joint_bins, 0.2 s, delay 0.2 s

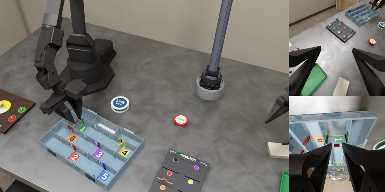R joints 5 -12 143 31 44 -92, 304 -376 48, 11 37 -92, -96 27 -1, 22. L joints 50 -25 139 14 17 164, 281 190 174, 44 -62 -64, -81 -58 0, 66. Camera 796 23 728, -67 -23 -70, -31 95 -1

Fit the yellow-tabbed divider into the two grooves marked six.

128 127 127 126 132 130 96 128 128 128 128 128 128 255
